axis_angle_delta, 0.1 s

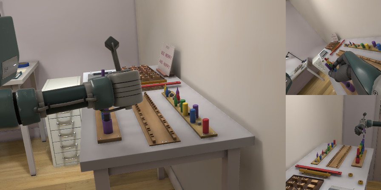R 441 -172 971, -70 67 -25, 70 72 -1, 0, tips 17 38 125, 16 57 126, 7 45 62, -10 43 56, -22 42 51. Base. Camera 526 -985 1177, 3 95 -30, 100 -5 -7

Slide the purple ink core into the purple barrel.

position: 0.0 0.0 0.0; rotation: -0.24 -0.77 0.60 0.1; thumb: 0.2 1.1 -0.3; index: 0.2 -1.1 -0.4; middle: 0.0 -0.1 0.1; ring: 0.0 0.0 0.0; little: 0.0 0.0 0.0
base: 0.0 0.0 0.0
